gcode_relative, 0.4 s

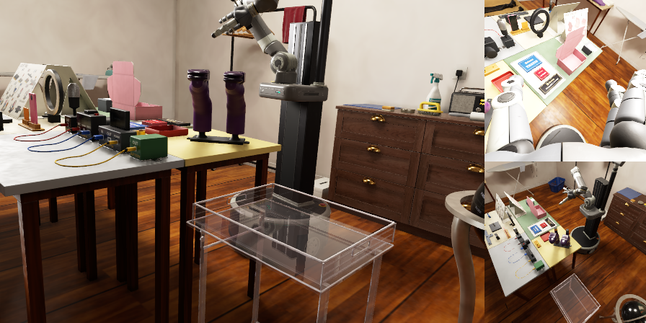R 453 -46 1192, 54 -66 -53, -65 -72 24, 152, tips 0 -93 176, 30 122 160, 0 90 178, -30 122 160. Base. Camera 1490 1575 1017, -59 -78 -23, -81 59 6

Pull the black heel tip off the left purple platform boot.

G91 G1 X0.2 Y0.1 Z-13.5
